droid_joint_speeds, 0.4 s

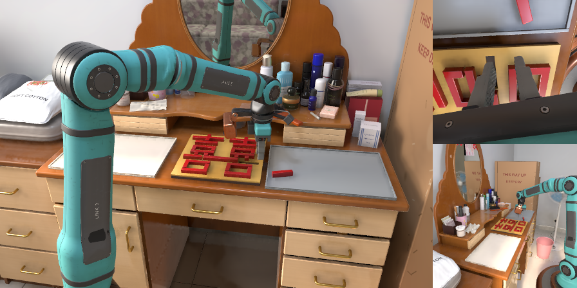R joints 41 5 107 1 68 -138, 534 -409 73, 0 1 -100, -99 -12 -1, 26. Camera -555 -415 696, 87 12 -48, 13 -99 -2

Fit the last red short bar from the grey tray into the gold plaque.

[0.19, 0.14, -0.10, -0.02, -0.05, -0.44, 0.76]
